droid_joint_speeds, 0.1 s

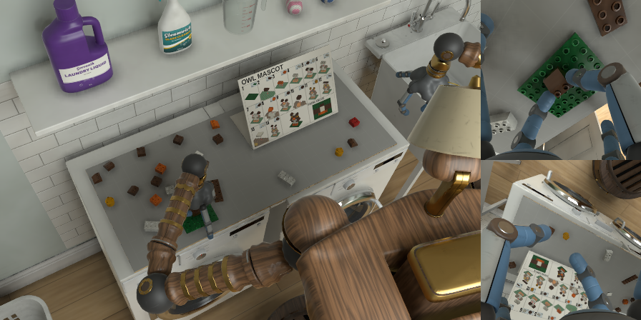R joints 70 101 -78 125 106 -94 -34, 532 -318 384, 0 0 -100, 0 100 0, 44, tips 0 -32 179, 146 0 158, 0 32 179, -146 0 158. L joints 88 60 -100 118 59 -96 135, 506 443 40, -1 1 -100, 24 -97 -1, 29, tips 0 23 178, 115 0 177, 0 -26 178, -115 0 177. Torso joints 408. Base. Camera -360 587 1674, 53 -18 -83, -25 -97 5

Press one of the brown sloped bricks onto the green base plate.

[0.00, 0.02, 0.03, -0.02, 0.04, -0.02, -0.01, 0.78, 0.000, 0.000, 0.000, 0.000, 0.000, 0.000, 0.000, 0.000, 0.000, 0.000, 0.000, 0.000, -0.03, 0.13, 0.03, 0.07, 0.13, 0.01, 0.09, 0.84, 0.000, 0.013, 0.000, 0.000, 0.000, 0.000, 0.001, -0.017, 0.001, 0.000, 0.000, 0.000, -0.019, 0.000, 0.000, 0.00]
